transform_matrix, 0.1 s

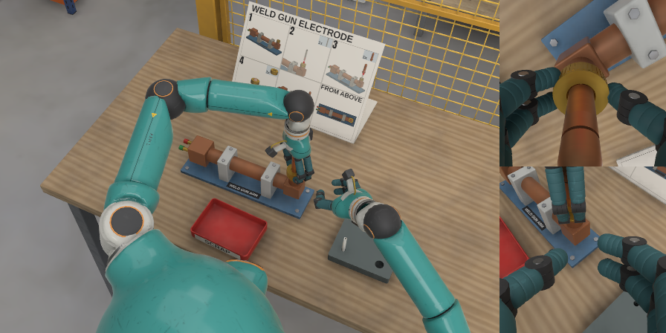R 462 21 211, 34 74 -58, 91 -42 0, 24, tips 0 -21 146, 12 20 147, -12 20 147. L 505 156 137, 0 0 -100, 38 92 0, 34, tips 0 26 145, 12 -25 146, -12 -26 146. Base. Camera -257 -397 1356, 45 42 -79, 65 -76 -3
right matrix: 0.247 0.905 0.345 0.462 0.522 -0.424 0.740 0.021 0.816 -0.003 -0.578 0.211; gripper: 0.024; thumb: 0.000 -0.021 0.146; index: 0.012 0.020 0.147; middle: -0.012 0.020 0.147
left matrix: -0.925 0.381 0.000 0.505 0.381 0.925 0.001 0.156 0.000 0.001 -1.000 0.137; gripper: 0.034; thumb: 0.000 0.026 0.145; index: 0.012 -0.025 0.146; middle: -0.012 -0.026 0.146
base: 0.000 0.000 0.000

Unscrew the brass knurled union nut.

right matrix: 0.248 0.905 0.345 0.461 0.522 -0.424 0.740 0.021 0.816 -0.004 -0.578 0.211; thumb: 0.000 -0.021 0.145
left matrix: -0.999 -0.054 -0.002 0.505 -0.054 0.999 -0.008 0.155 0.002 -0.008 -1.000 0.138; gripper: 0.019; thumb: 0.000 -0.001 0.134; index: 0.012 -0.004 0.139; middle: -0.012 -0.004 0.139
